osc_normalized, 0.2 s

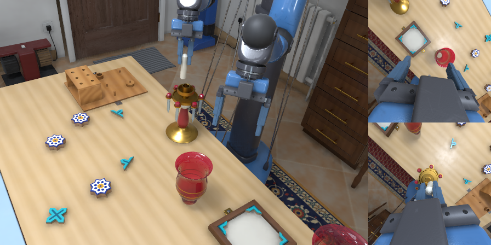R 413 127 298, 19 28 -94, 82 -58 0, 19. L 485 464 314, 26 22 -94, 64 -77 0, 94. Base. Camera 972 897 843, -46 -61 -64, -83 55 7

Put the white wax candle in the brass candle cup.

[-0.023, 0.070, -0.038, 0.010, -0.005, 0.049, 0.68, 0.000, 0.000, 0.000, 0.000, 0.000, 0.000, -1.00, 0.000, 0.000, 0.000]
